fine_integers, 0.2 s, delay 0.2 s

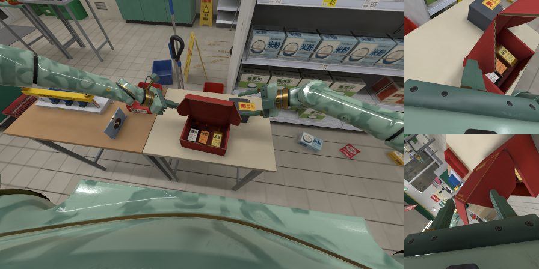R 502 -108 1047, 18 85 -50, -51 -35 -78, 70. L 509 175 993, 38 -67 -63, -87 -49 0, 0. Base. Camera 106 8 1451, 50 6 -86, 13 -99 0
50199,-10815,104706,-19834,6690,1451,6962,50891,17536,99279,21656,-12651,10268,0,0,0,0

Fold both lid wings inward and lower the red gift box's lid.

49672,-10121,104450,-19822,6675,1525,7963,50371,17182,99075,21669,-12628,10281,0,-5,-4,4
